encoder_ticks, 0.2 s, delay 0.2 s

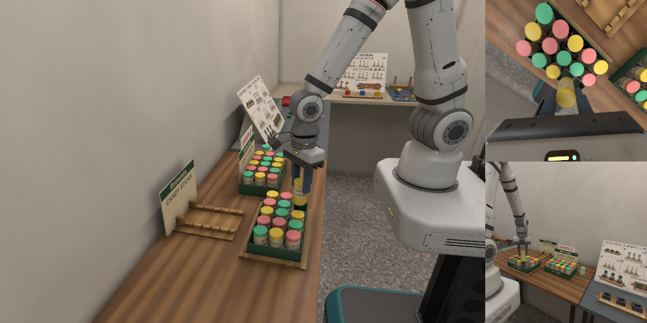R joints -16 16 134 0 31 -22, 410 102 142, 0 0 -100, 62 -78 0, 35. Torso joints 539. Base. Camera 441 801 569, 16 -88 -45, -99 -16 -4
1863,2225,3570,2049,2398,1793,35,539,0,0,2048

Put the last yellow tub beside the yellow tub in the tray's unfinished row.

1863,2290,3583,2048,2320,1793,29,539,0,0,2048
